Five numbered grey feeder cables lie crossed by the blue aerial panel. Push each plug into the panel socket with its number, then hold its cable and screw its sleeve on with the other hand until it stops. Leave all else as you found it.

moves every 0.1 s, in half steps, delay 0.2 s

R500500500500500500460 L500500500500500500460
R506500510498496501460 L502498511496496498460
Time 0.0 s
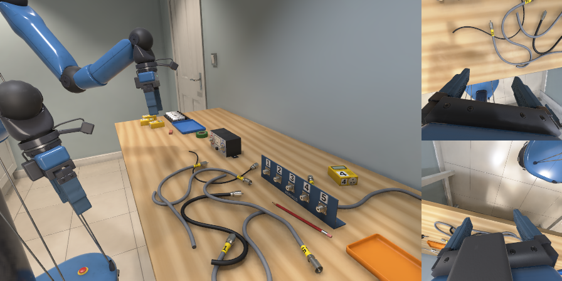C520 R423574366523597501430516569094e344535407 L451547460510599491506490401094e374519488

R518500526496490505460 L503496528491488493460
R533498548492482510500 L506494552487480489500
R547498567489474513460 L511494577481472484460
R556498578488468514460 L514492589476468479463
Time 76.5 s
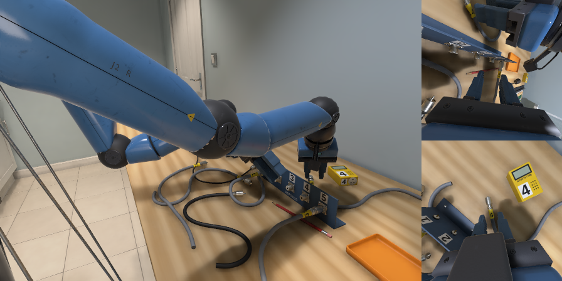C520 R571593417515591538597495474027e498530348 L541581397558565451527428436036e430562413

R500522500
R500514500
hold
hold
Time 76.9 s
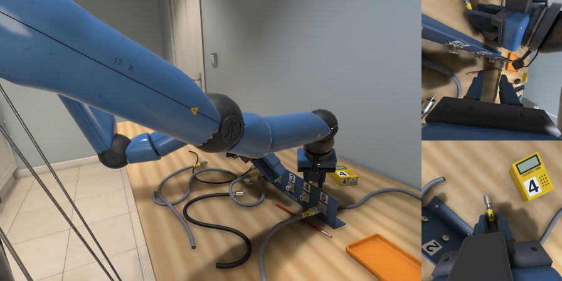C520 R571600417515591538597495474027e499527349 L541581397558565451527428436036e430562413

R500498500500500500473
hold
hold
hold
hold
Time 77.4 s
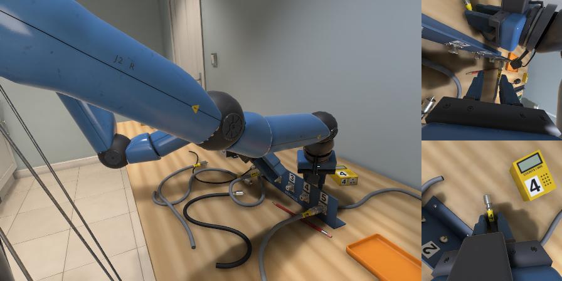C520 R571600417515591538597495474027e500527350 L541581397558565451527428436036e430562413

hold
hold
hold
hold
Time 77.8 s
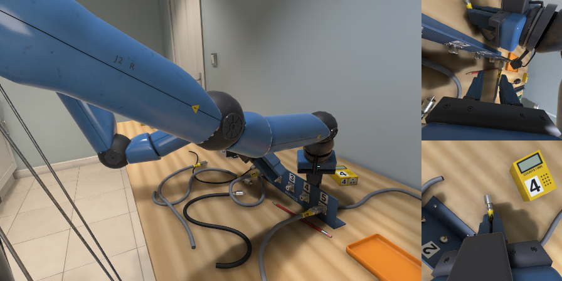C520 R571600417515591538597495474010e500527350 L541581397558565451527428436036e430562413

hold
R498498501
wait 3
R498482501499500498500
R498462501498500497500
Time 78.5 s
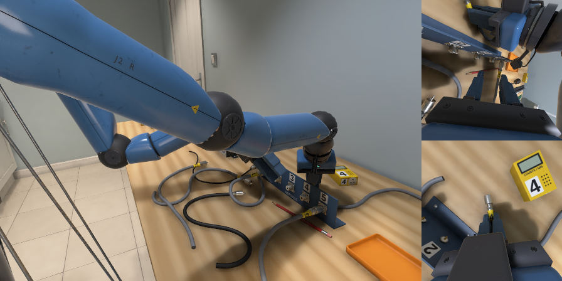C520 R571600417515591538597495475010e499527350 L541581397558565451527428436036e430562413

R497450502497500495500
R498442504498500492500
R497428507496502489500
R496416509493502485500
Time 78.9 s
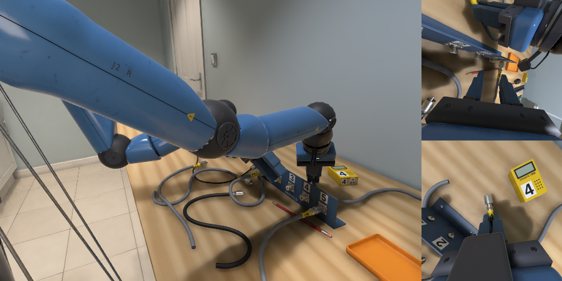C520 R571593417517591537596492475010e497530349 L541581397558565451527428436036e430562413

R495408510492502484500
R493406509492504484500
R488406507493508481500
R483408503493514481500
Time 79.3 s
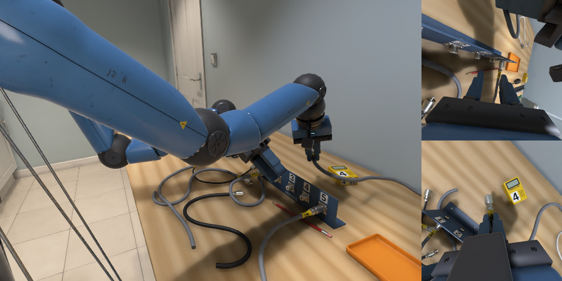C520 R570575419527591533595481474010e493534350 L541581397558565451527428436036e430562413

R468414494494524483500
R455424480497534483500
R442446465501544483500
R433464454505554485500
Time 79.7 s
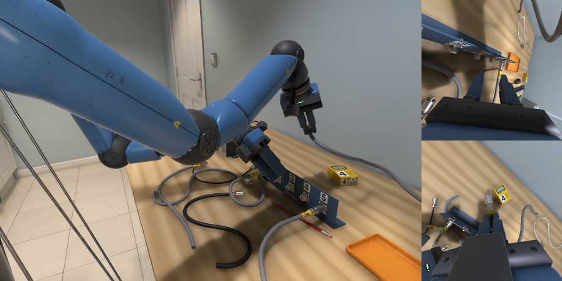C520 R566555419542587525588467465010e488535354 L541581397558565451527428436036e430562413

R432482450507558489500
R437496447508558490500
R447508448509560492500
R459514448512560493500
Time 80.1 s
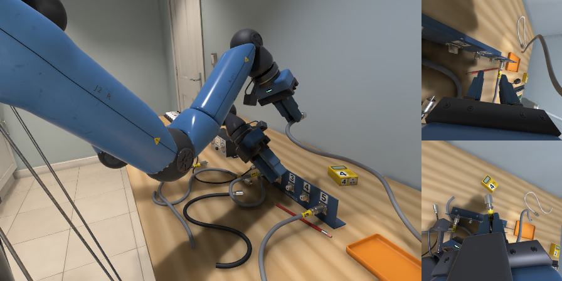C520 R552546410558581508564461434010e476543353 L541581397558565451527428436036e430562413

R475520447513560494500
R490530448516558495500
R503546447520552498500
R508560448524542502500
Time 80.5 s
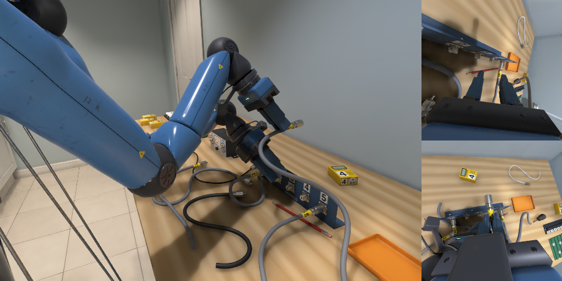C520 R543549398562578488526466410010e469548351 L541581397558565451527428436036e430562413

R499572456527520507500
R488580465530496510500
R477586474527476514500
R470584481526462517500
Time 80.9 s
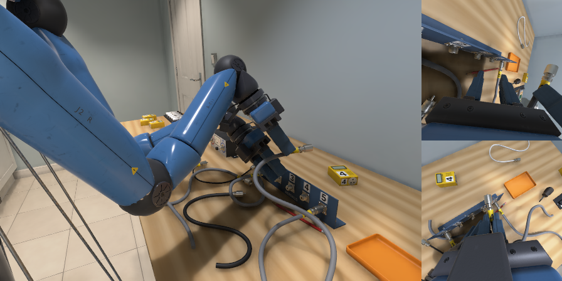C520 R543562388556581485498483401010e467554342 L541581398558565451527428436036e430562413

R471578487523460519500
R478568495519464519500
R488562500514470515500
R498554501510476513500
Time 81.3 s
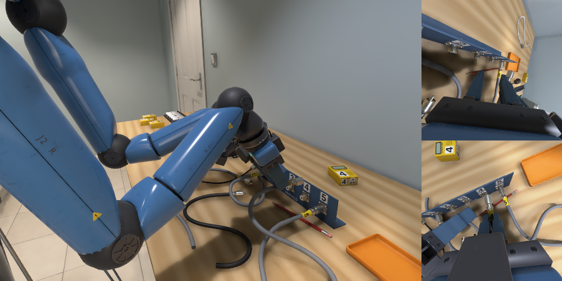C520 R538580383545588514522504402010e458562325 L540580397558565451527428436036e430562413

R508536505505484509500
R516520507
R512508504
hold
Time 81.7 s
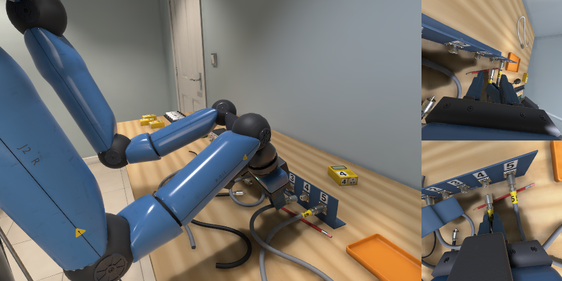C520 R537592383532590528538515409010e457563321 L541581397558565451527428436036e430562413

R501498502502498499500
hold
hold
hold
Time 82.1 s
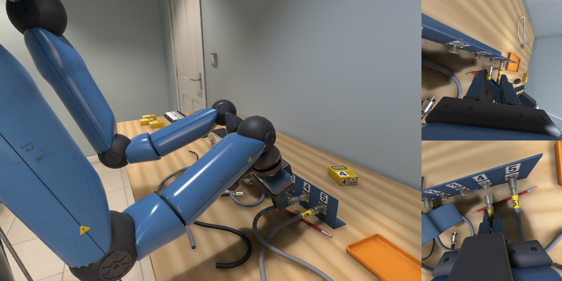C520 R539593384532590529539515409010e459563321 L541581397558565451527428436036e430562413

R503498501501502502500
R504498502499504503500
R507498503
R507500503
R507500503
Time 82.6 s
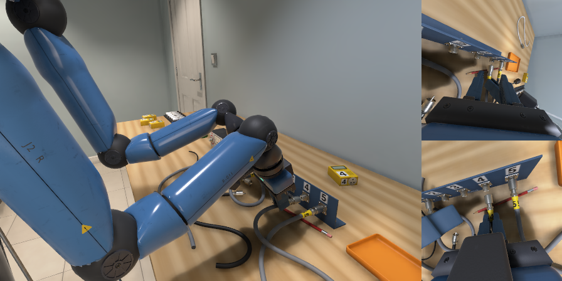C520 R539593384531591528537516409010e459562322 L541581397558565451527428436036e430562413

R508498502
R509498504
R509498504
R510500505
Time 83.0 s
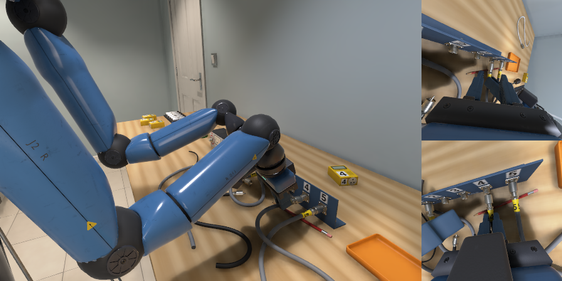C520 R541593385531591528537515408010e461562323 L541581397558565451527428436036e430562413

R513500506502500499500
R515500505
R518500506
R520500506
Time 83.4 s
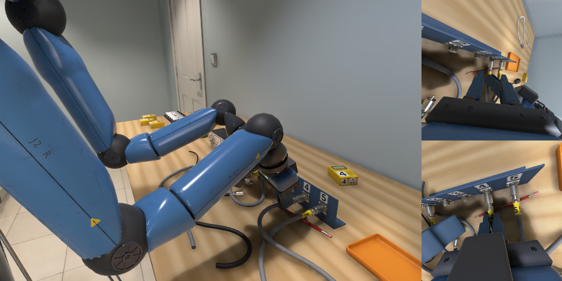C520 R542593386531591528537516409010e462561324 L540580397558565451527428436036e430562413

R520498506
hold
R515498505
hold
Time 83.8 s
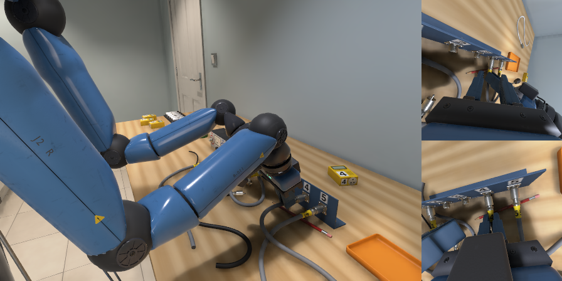C520 R543593386530591528538516409010e464561325 L540580397558565451527428436036e430562413

hold
R507498500502502496512
R502498499 L505504501498500501489
R499498498 L515514493498506504500
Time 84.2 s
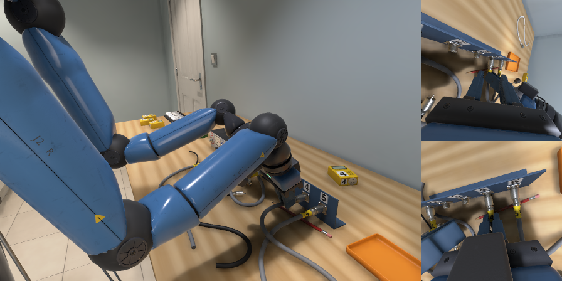C520 R543593386529591528538516409010e464560325 L540580397558565451527428436036e430562413

L525524487495510508500
L533534480493514511500
R500500500502500499500 L538540477491514512500
R501502502510504494500 L532536479492510507500
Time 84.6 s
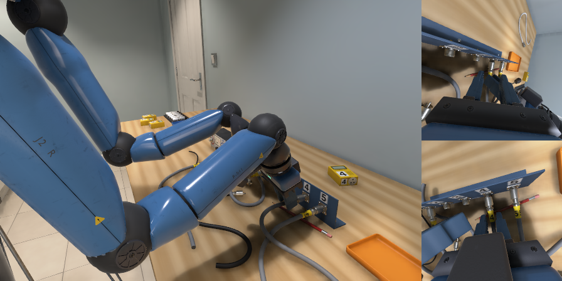C520 R544593386531591529537516409022e463561324 L544583396554566448527428437036e435561414

R499504503522508487500 L524528481494506501500
R496502500534510482500 L516522481495502499500
R496500500540510478500 L512516481495500499500
R497500499542512477500 L504510488
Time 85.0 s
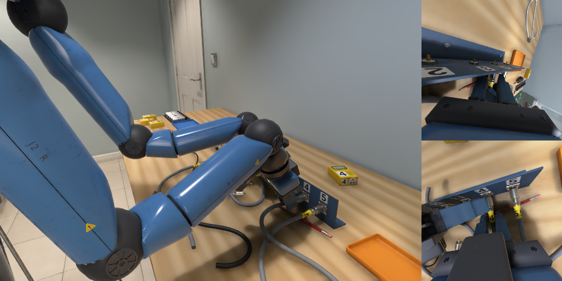C520 R544594387536586535536522409022e459563321 L551592391545565439526425439025e445556415

R497500499541512480500
R498500501534510482500
R498500501526508485487
R498500501515504491500
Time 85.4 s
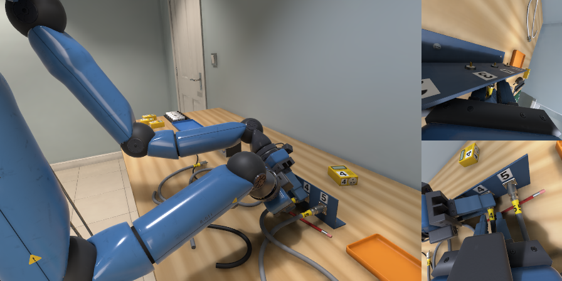C520 R543594387553565555533544416022e446566311 L552594388545564438526424441025e446555414

R499500498
L500500500
hold
hold
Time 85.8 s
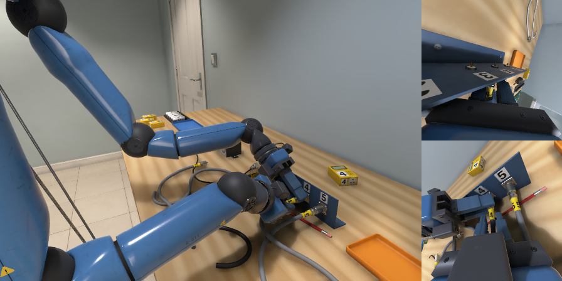C520 R543594387559554560533551421022e441566308 L552594389546564438526424441025e446555414

hold
R501500502
hold
hold
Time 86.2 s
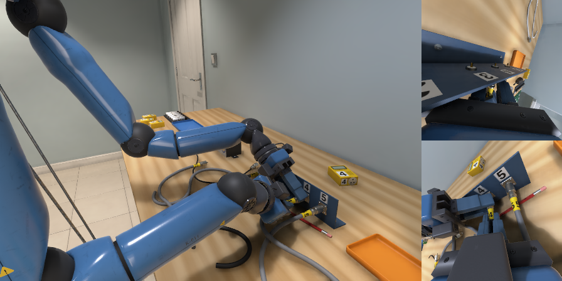C520 R543594387559554560533551421011e441566308 L552594389546564438526424441025e446555414

L497498499499500498500
L496496498499500498488
hold
hold
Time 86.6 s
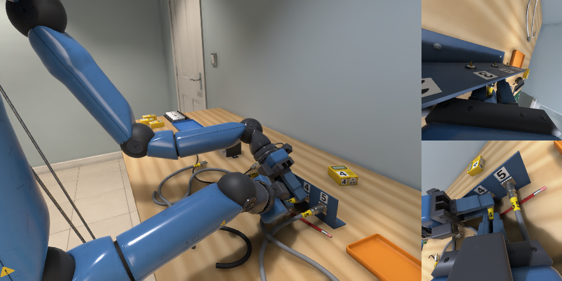C520 R543594387559554560533551421011e441566308 L552594389546563438525423441025e446555414

hold
hold
hold
L500500500504500500500
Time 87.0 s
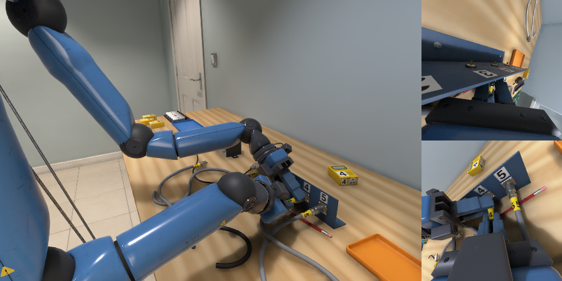C520 R543594387559554560533551421011e441566308 L552594388546563438525423441018e446556414

L504500502525500511500
L507502503548500522500
L508504505568500527500
R503498501 L507504508574498530500
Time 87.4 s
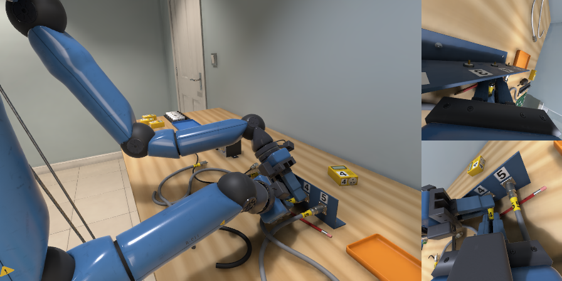C520 R543594387559554560533551421011e441566308 L552594389541574447529434431018e447555413

L504502507571498529500
L506500506558500523510
L506500506533500513506
hold
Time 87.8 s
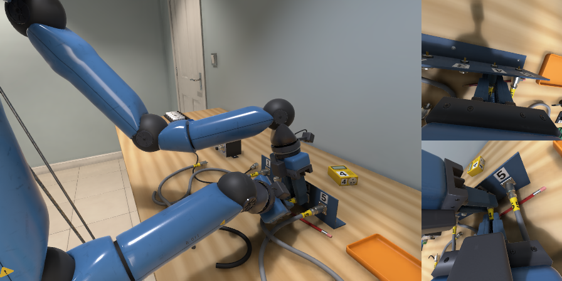C520 R543594386559554560533551421011e441566308 L552594389522597495539487409018e459547403

hold
L498498501
L494494506
L492496510
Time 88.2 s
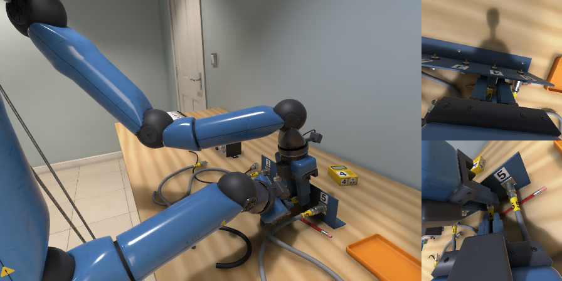C520 R543594387559554560533551421011e441566308 L553594390518598504539496408024e463544400

L494516506
L497536502
L500530493
L504508484
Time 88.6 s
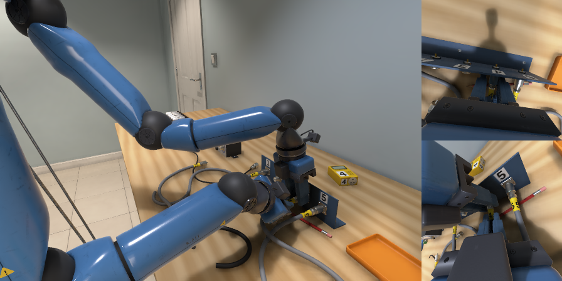C520 R543594386559554560533551421011e441566308 L552596391519598503539495408025e462545400

L505480485
L501464497
L496472509
L492492519
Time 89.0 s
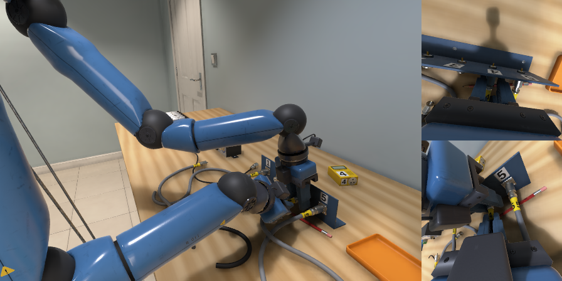C520 R543594387559554560533551421011e441566308 L552596389518598504539496408025e463544399

L493518516
L499536505
L503532493
L507510484
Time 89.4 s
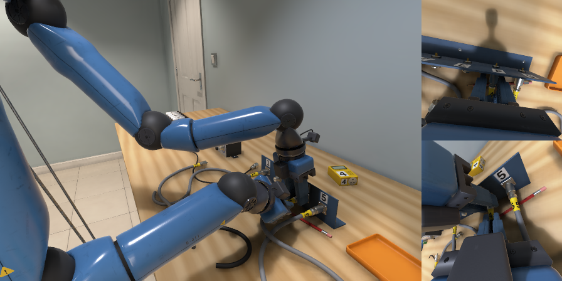C520 R543594386559554560533551421011e441566308 L552595390519598503539495408025e462545400

L505480485
L501464497
L496470509
L492492519
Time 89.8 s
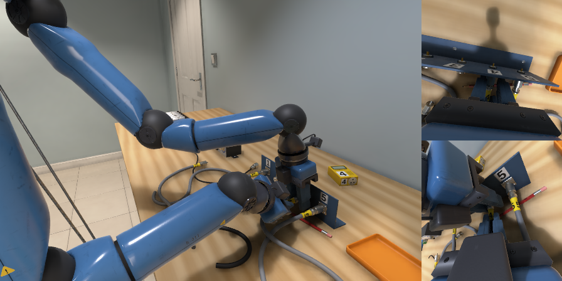C520 R543594387559554560533551421011e441566308 L552596389518598504539496408025e463544399

L493520516
L499536505
L503532493
L507510484
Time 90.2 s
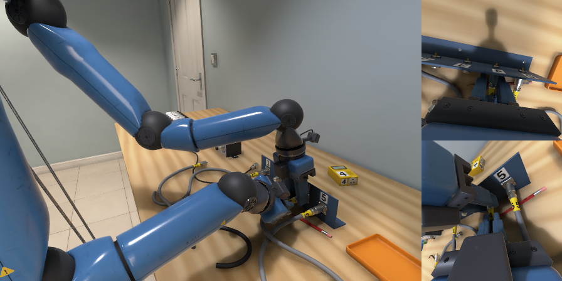C520 R543594386559554560533551421011e441566308 L552595391519598503539495408025e462545400

L505480485
L501464497
L496472509
L492492519
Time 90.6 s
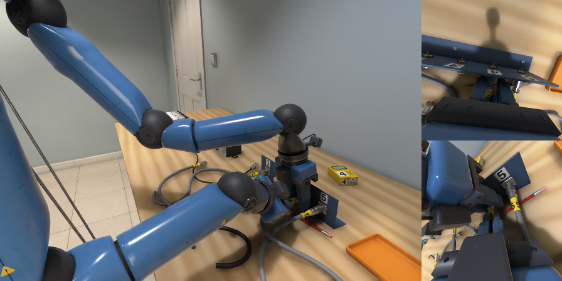C520 R543594387559554560533551421011e441566308 L552596389518598504539496408025e463544399

L493518516
L499536505
L503532493
L507508484
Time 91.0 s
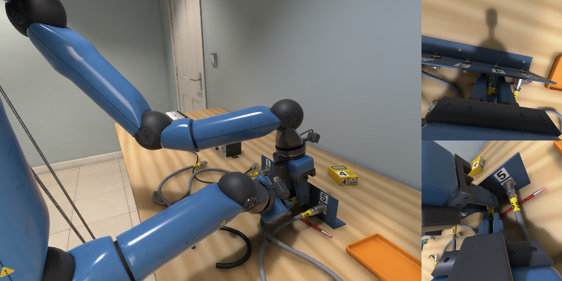C520 R543594386559554560533551421011e441566308 L552595391519598503539495408025e462545400

L505480485
L501464497
L496472509
L492492519
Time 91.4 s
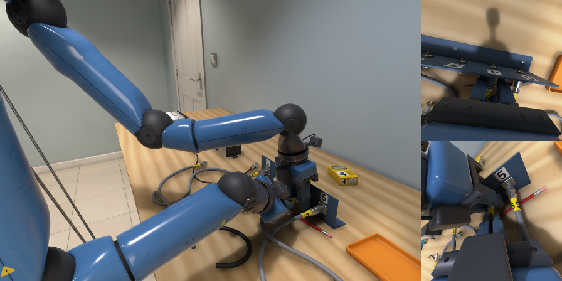C520 R543594387559554560533551421011e441566308 L552596389518598504539496408025e463544399

L493520516
L498536504
L503530493
L507508484
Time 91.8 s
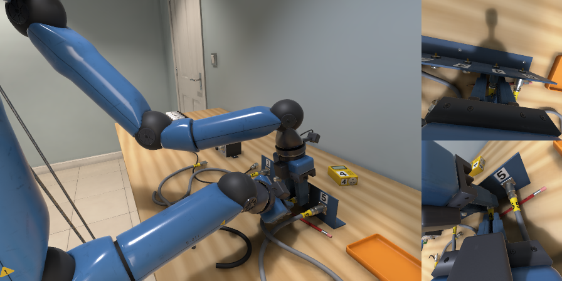C520 R543594386559554560533551421011e441566308 L552596391519598503539495408025e462545400

L505480485
L501464497
L496472509
L492492519
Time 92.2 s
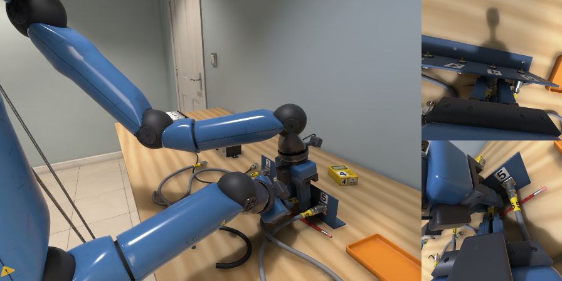C520 R543594387559554560533551421011e441566308 L552596389518598504539496408025e463544399

L493520516
L498536504
L503530493
L507508484
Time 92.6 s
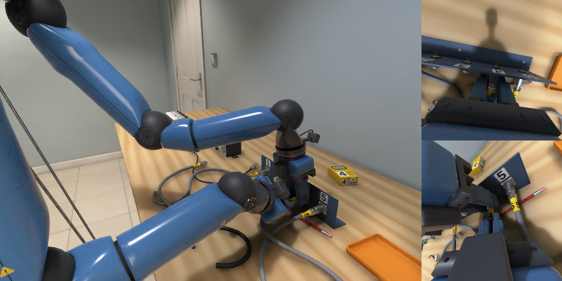C520 R543594386559554560533551421011e441566308 L552596391519598503539495408025e462545400

L505480485
L501464495
L501472497
hold
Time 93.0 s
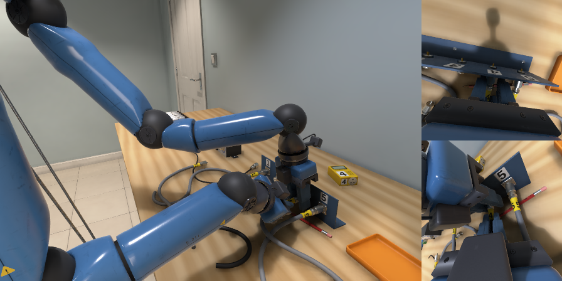C520 R543594387559554560533551421011e441566308 L552596389518598504539496408025e463544399

L502496496
hold
hold
hold
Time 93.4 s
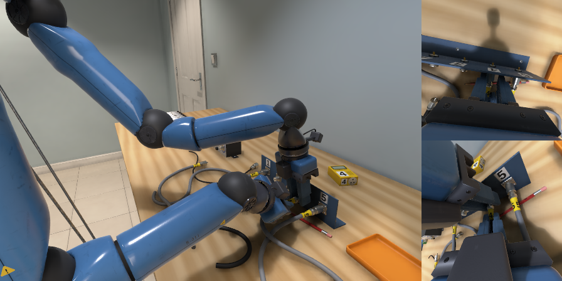C520 R543594387559554560533551421011e441566308 L552593389518598504539496408025e463543399

L499498503
L497498507
L497498507
hold
hold
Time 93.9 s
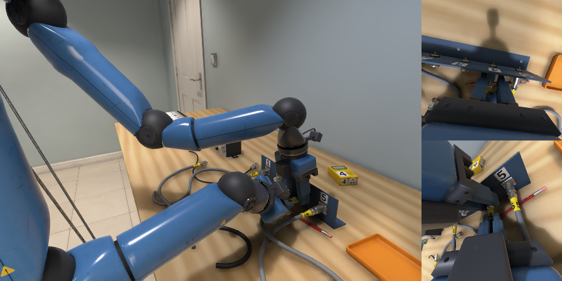C520 R543594387559554560533551421011e441566308 L552593389519598504539496408024e463544399

hold
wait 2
L499500503
hold
hold
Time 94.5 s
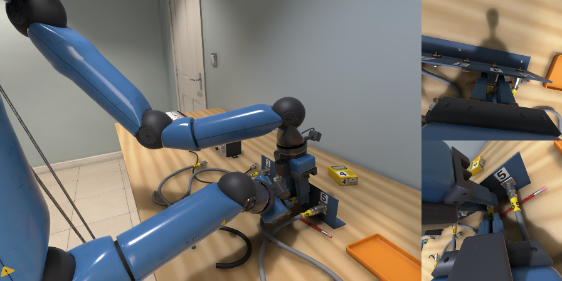C520 R543594387559554560533551421011e441566308 L552593390519598504539496408024e462544400

hold
L498500504
L496504509501500502500
L497522507
L498538504
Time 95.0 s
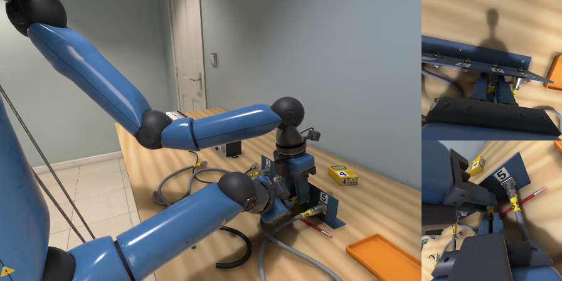C520 R543594387559554560533551421011e441566308 L552593391519598504539496408025e462544400

L503530493
L507508484
L505480485
L502462496
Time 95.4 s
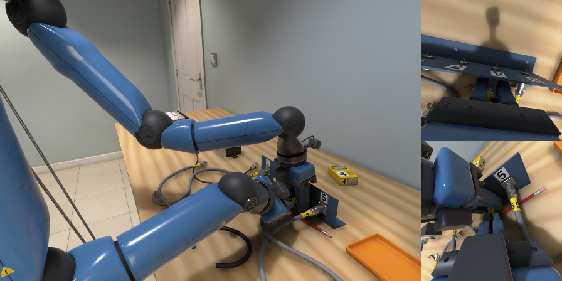C520 R543594387559554560533551421011e441566308 L552599389518598504539497408024e462544400

L496472509
L492492519
L493520516
L499534505
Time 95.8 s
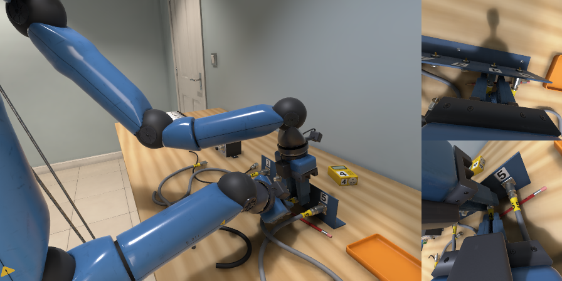C520 R543594387559554560533551421011e441566308 L552593390518598504539497408024e463544399

L503530493
L507510484
L505480485
L501462495
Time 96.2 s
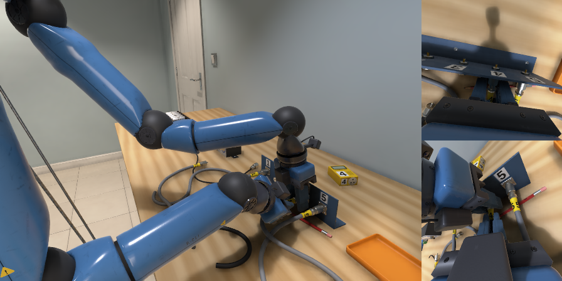C520 R543594387559554560533551421011e441566308 L552599389518598504539497408024e462544400

L499470503
L498488508
L497498507
hold
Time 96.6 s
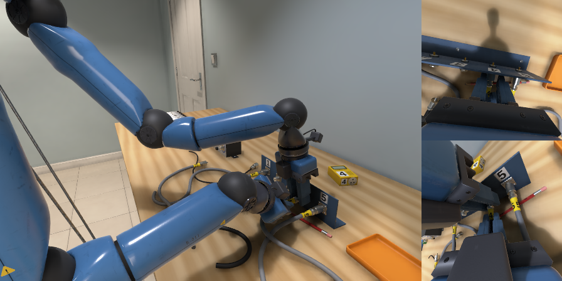C520 R543594387559554560533551421011e441566308 L552593389518598504539497408024e463543399

hold
L498500508
L497502514
L496520509
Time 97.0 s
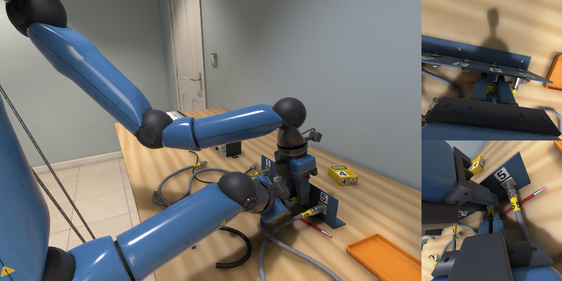C520 R543594387559554560533551421011e441566308 L552593390518598504539497408024e463544399

L499536505
L501534495
L505514485
L506484487
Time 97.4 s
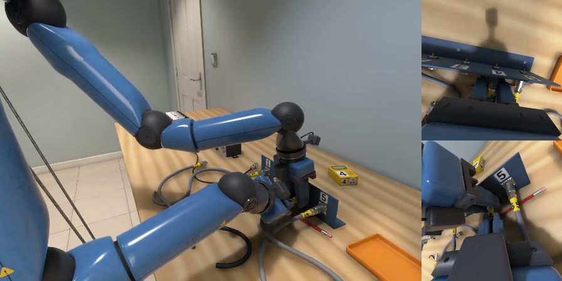C520 R543594386559554560533551421011e441566308 L552597390519598503539496408025e462544400

L502464496
L499470503
L496488509
hold
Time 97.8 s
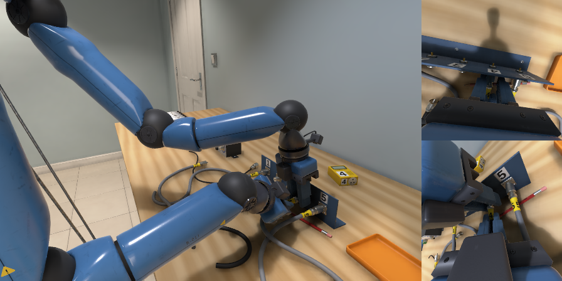C520 R543594387559554560533551421011e441566308 L552594389518598504539497408024e463543399

hold
hold
L500504500500502500500
L500506500500502500476
L498506501
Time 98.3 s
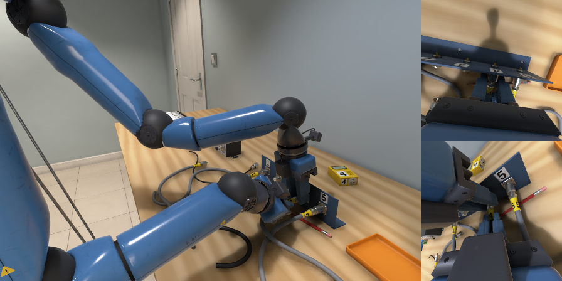C520 R543594387559554560533551421011e441566308 L552593390518598504539497408024e463544399

hold
L500500500
hold
hold
